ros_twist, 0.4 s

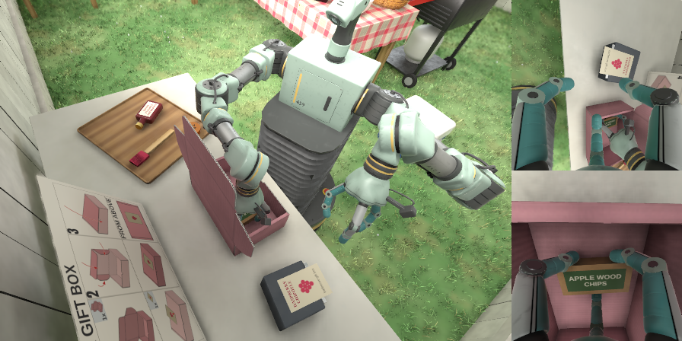R 573 44 802, 6 6 -100, 62 -78 -1, 66, tips 0 -38 145, 31 12 144, -45 26 146. L 520 278 975, 44 5 -90, 88 20 44, 76, tips 0 46 146, 40 -23 146, -40 -23 146. Base. Camera 883 211 1534, -53 -26 -81, -56 82 10

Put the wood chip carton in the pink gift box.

right_twist: {linear: {x: -0.001, y: 0.000, z: 0.000}, angular: {x: 0.00, y: 0.00, z: 0.00}}
right_gripper: {position: 0.101}
right_thumb: {thumb_x: 0.000, thumb_y: -0.037, thumb_z: 0.003}
right_index: {index_x: 0.037, index_y: 0.031, index_z: 0.005}
right_middle: {middle_x: -0.032, middle_y: 0.019, middle_z: 0.000}
left_twist: {linear: {x: 0.000, y: 0.000, z: 0.000}, angular: {x: 0.00, y: 0.00, z: 0.00}}
left_gripper: {position: 0.076}
left_thumb: {thumb_x: 0.000, thumb_y: 0.000, thumb_z: 0.000}
left_index: {index_x: 0.000, index_y: 0.000, index_z: 0.000}
left_middle: {middle_x: 0.000, middle_y: 0.000, middle_z: 0.000}
cmd_vel: {linear: {x: 0.000, y: 0.000}, angular: {z: 0.000}}
